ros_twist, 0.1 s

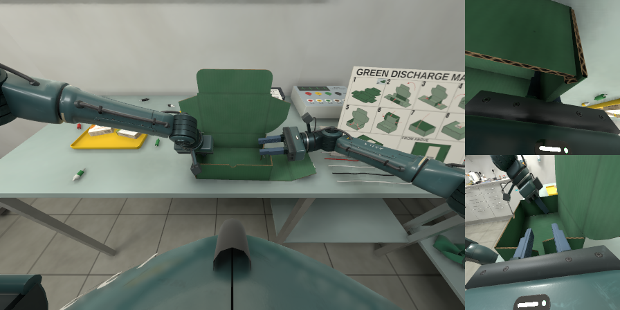R 501 -101 75, 3 98 -17, 100 -2 9, 37. L 521 113 24, 49 -2 -87, 2 100 -1, 10. Base. Head 0 46. Camera 107 0 438, 70 0 -72, 0 -100 0

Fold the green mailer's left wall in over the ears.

right_twist: {linear: {x: -0.001, y: 0.025, z: 0.041}, angular: {x: -0.04, y: -0.04, z: 0.04}}
right_gripper: {position: 0.038}
left_twist: {linear: {x: 0.000, y: 0.000, z: 0.000}, angular: {x: 0.00, y: 0.00, z: 0.00}}
left_gripper: {position: 0.007}
cmd_vel: {linear: {x: 0.000, y: 0.000}, angular: {z: 0.00}}
head: {pan: 0.00, tilt: 0.00}
